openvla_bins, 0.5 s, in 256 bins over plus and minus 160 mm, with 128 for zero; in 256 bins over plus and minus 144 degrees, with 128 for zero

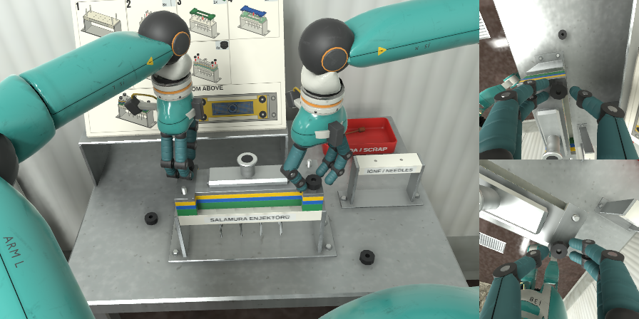R 122 31 713, 4 75 66, 87 -36 35, 31, tips 0 -24 145, 12 23 146, -12 24 146. L -93 5 761, 5 75 66, 20 -66 73, 31, tips 0 25 146, 12 -23 146, -12 -24 147. Base. Camera 692, -5 -75 -66

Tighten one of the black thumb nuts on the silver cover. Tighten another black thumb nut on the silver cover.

129 129 127 125 86 90 62 128 128 128 128 128 128 128 128 128 127 128 128 125 86 90 64 128 128 128 128 128 128 128 128 128 128 128 128
